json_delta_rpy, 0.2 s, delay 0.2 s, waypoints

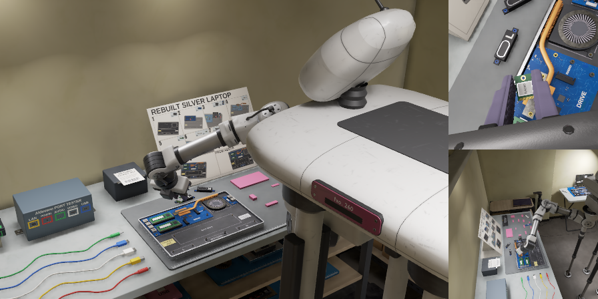R 829 -13 73, 33 -52 -79, -85 -53 0, 21. Base. Camera -446 740 962, 73 -53 -44, -59 -81 0

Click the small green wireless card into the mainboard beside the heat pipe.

{"arm": {"position": {"x": -26.4, "y": -27.9, "z": -5.7}, "rotation": {"roll": -0.1, "pitch": -0.1, "yaw": -18.1}, "grip": 0.00}, "base": {"forward": -0.2, "left": 0.6, "turn_left": 0.0}}
